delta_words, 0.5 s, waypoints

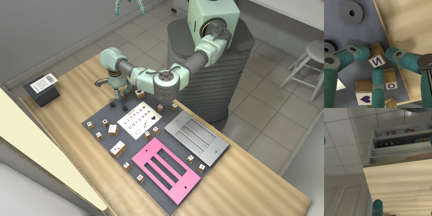R -181 646 1112, 0 100 0, 13 0 -99, 142, tips 0 -82 147, 71 41 147, -71 41 147. L -213 841 673, 0 100 1, -81 0 59, 26, tips 0 21 147, 19 -10 146, -19 -10 146. Base. Camera 882, -1 82 57, 100 1 0

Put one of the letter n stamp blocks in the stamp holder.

R right 0 tipaway 0 L right 1 down 4 tipaway 0 close 23t500492500i496502500m504502500
